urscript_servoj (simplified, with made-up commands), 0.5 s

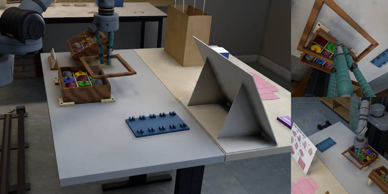R joints 24 -67 43 86 -16 59 -56, 518 226 920, 1 1 -100, 99 -12 1, 21. Torso joints 770. Base. Camera 231 -1197 1435, 28 86 -42, 96 -29 5
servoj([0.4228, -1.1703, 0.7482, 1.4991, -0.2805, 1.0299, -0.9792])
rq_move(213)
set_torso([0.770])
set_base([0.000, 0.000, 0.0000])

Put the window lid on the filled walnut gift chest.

servoj([0.5680, -1.4568, 0.5890, 1.8317, -0.2206, 0.8379, -0.7082])
rq_move(255)
set_base([0.000, 0.000, -0.0001])
